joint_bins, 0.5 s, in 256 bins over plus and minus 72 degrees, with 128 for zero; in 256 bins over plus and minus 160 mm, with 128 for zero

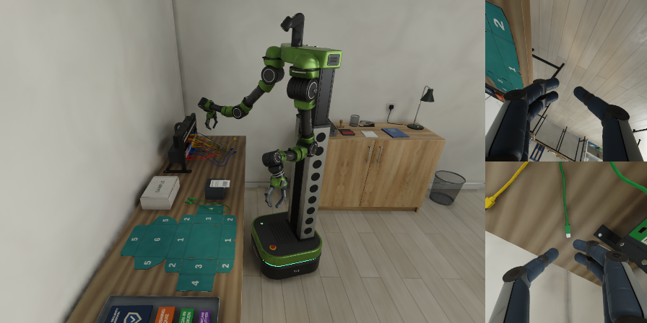R joints 45 36 62 -40 -106 -76, 445 -686 913, 4 -7 -100, 91 41 0, 22, tips 0 -20 145, 12 19 147, -12 20 147. L joints 33 -23 128 -28 -111 -35, 281 427 881, 33 34 -88, -94 6 -33, 22, tips 0 20 146, 12 -19 147, -12 -19 147. Torso joints 667. Base. Camera 691 1462 1706, -21 -86 -46, -97 24 -1

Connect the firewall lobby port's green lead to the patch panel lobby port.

128 128 115 130 138 136 45 128 128 128 128 128 128 128 128 128 128 128 128 128 128 128 44 128 128 128 128 128 128 128 128 128 128 128 128 128
